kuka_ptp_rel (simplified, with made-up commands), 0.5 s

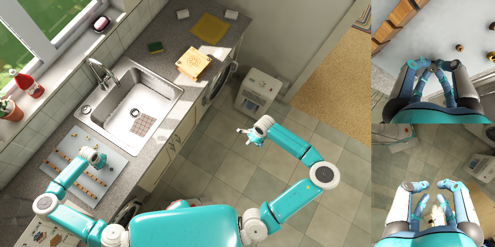R joints 116 84 -118 109 112 -72 96, 419 -380 230, 0 0 -100, 50 -86 0, 26, tips 0 -20 123, 20 0 123, 0 20 123, -20 0 123. L joints 56 78 -75 97 -94 67 92, 433 437 34, 1 0 -100, 50 86 0, 16, tips 0 15 123, 15 0 123, 0 -14 123, -14 0 122. Torso joints 557. Base. Camera 87 -37 1438, 36 -1 -93, -11 -99 -3

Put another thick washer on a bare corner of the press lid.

R: PTP_REL {A1 -0.05, A2 -0.11, A3 0.01, A4 -0.12, A5 0.04, A6 0.01, A7 -0.03}
R: GRIP(26.6)
L: PTP_REL {A1 9.97, A2 4.20, A3 5.93, A4 4.24, A5 7.55, A6 13.58, A7 -0.02}
L: GRIP(0.6)
